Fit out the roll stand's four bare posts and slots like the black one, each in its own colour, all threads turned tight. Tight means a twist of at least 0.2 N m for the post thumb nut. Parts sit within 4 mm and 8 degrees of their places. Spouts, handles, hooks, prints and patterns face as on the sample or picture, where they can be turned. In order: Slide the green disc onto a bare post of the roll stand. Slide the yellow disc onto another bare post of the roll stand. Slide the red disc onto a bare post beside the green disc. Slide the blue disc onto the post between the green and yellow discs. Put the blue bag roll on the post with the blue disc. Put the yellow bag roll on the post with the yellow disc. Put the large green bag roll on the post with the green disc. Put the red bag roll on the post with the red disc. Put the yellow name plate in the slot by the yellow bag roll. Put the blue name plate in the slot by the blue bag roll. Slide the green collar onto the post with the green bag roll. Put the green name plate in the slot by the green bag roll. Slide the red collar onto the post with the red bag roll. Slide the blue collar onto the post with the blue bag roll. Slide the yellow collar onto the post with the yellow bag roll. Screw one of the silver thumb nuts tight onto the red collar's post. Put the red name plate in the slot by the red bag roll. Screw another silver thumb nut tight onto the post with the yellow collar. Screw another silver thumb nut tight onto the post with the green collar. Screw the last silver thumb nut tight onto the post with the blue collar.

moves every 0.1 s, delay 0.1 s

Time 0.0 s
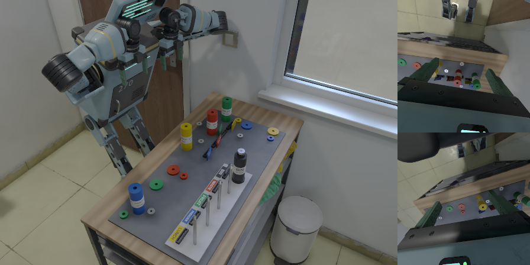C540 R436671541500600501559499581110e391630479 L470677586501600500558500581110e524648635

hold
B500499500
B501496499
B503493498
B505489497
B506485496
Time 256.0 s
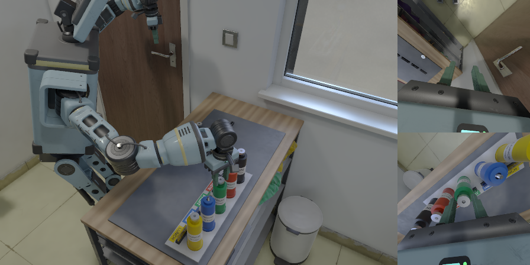C540 R521715439499600500433500426036e445670425 L447669633509600501493500600039e389642682

R500500499500447500500
R500500500500446500500
R500500501500446500500
R500500500500447500500
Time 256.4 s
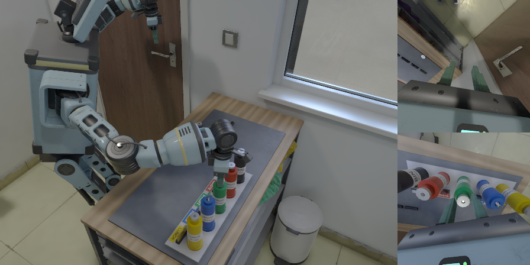C540 R521715439500600500509500400036e445669425 L447669633509600501493500600039e389642682

R500500500500446500500
R500500500500446500500e499495499
R500500500500446500500
R500499500500447500500
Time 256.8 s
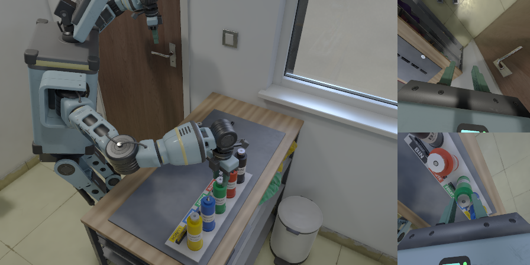C540 R521715439500600500579500438036e445668425 L447669633509600501493500600039e389642682

R500500500500446500500
R500500500500446500500
R500500500500446500500
R500500500500446500500
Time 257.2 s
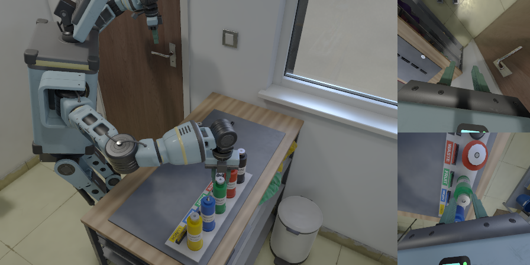C540 R521715439500600500600500505036e445668425 L447669633509600501493500600039e389642682

R500500500500447500500
R500500500500446500500
R500500500500446500500
R500500500500447500500
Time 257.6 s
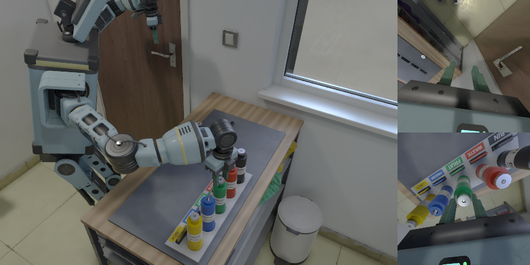C540 R521715439500600500557500582036e445668425 L447669633509600501493500600039e389642682

R500500500500450500500
R500500500500469500500
R500500500500489500500
hold
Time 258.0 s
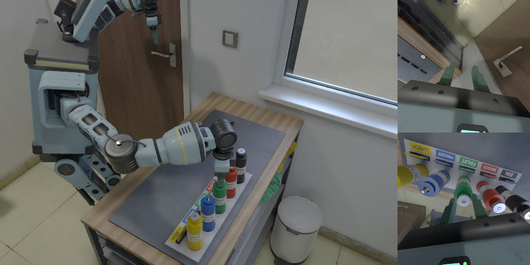C540 R521715439500600500502500600036e445667425 L447669633509600501493500600039e389642682

hold
R500500500500523500482
R500500500500546500500
R500500500500554501500
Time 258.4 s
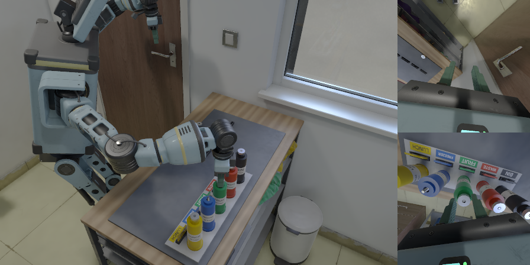C540 R521715439500600500525500597029e445668425 L447669633509600501493500600039e389642682

R500500500500554501500e501499501
R500500500500553500500
R500500500500554500500
R500500500500554500500
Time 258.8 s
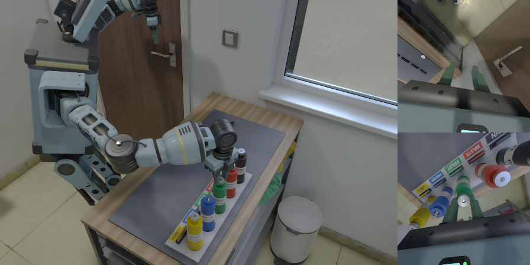C540 R521715439500600500588500548027e445668425 L447669633509600501493500600039e389642682

R500500500500554500500
R500500500500554501500
R500500500500554500500
R500500500500554500500
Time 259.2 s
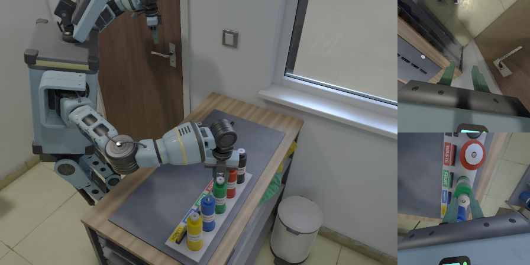C540 R521715439500600500595500468027e445669425 L447669633509600501493500600039e389642682

R500500500500554500500
R500500500500554500500e501498500
R501500500500553500500
R501500500501553500500
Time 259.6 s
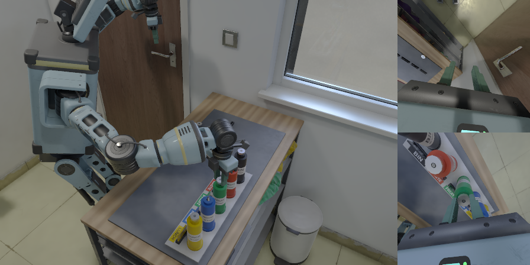C540 R521715439500600500542500409027e445669425 L447669633509600501493500600039e389643682

R501500500501554500500
R501500499501554500500
R501500499501554500500
R501500499500554500500
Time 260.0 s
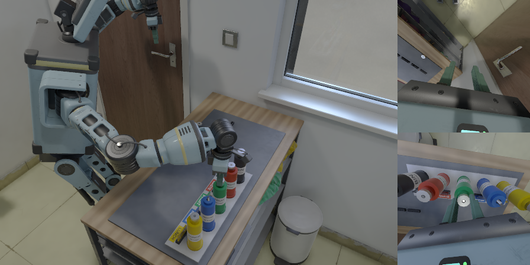C540 R521715439499600500463500407027e445669425 L447669633509600501492500600039e389642682

R501500499500554499500
R501500499500554499500
R501500499500554499500
R501500499500554499500
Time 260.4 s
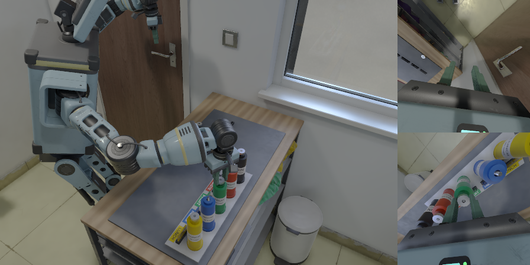C540 R521715439499600500407499464027e445670425 L447669633509600501492500600039e389642682

R501500499500554499500
R501500499500554499500e499498499
R500500499500554499500
R500500499500555499500
